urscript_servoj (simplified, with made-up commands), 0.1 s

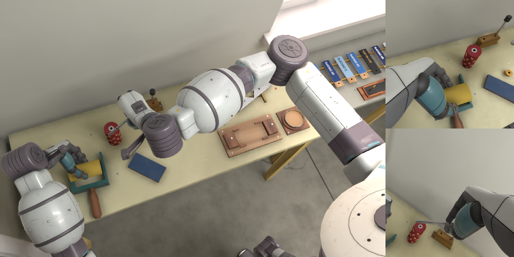R joints 107 17 -82 109 35 -105 93, 721 105 276, 25 -5 -97, 94 -22 26, 0, tips 21 47 152, 25 69 154, 9 56 78. L joints 67 35 -22 79 66 -102 8, 748 305 94, -54 -22 -81, -82 36 44, 44, tips 22 -25 153, 29 -89 154, 6 -91 154. Torso joints 485. Base. Camera 312 326 1237, 24 -32 -91, -66 -74 8
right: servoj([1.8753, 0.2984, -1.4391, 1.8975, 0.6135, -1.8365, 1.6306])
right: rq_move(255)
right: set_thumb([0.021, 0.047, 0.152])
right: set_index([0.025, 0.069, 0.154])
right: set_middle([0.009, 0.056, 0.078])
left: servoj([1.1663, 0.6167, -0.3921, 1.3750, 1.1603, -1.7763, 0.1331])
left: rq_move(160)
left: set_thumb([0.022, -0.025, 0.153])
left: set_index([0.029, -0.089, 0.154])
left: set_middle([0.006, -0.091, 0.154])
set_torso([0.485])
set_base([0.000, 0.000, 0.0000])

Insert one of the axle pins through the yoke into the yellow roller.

right: servoj([1.8231, 0.3012, -1.3941, 1.9367, 0.6076, -1.8597, 1.7679])
right: set_thumb([0.024, 0.060, 0.148])
right: set_index([0.027, 0.055, 0.149])
left: servoj([1.1677, 0.6165, -0.3922, 1.3745, 1.1601, -1.7768, 0.1329])
left: rq_move(192)
left: set_thumb([0.023, -0.041, 0.150])
left: set_index([0.030, -0.080, 0.153])
left: set_middle([0.006, -0.084, 0.153])
set_base([0.000, 0.000, -0.0002])
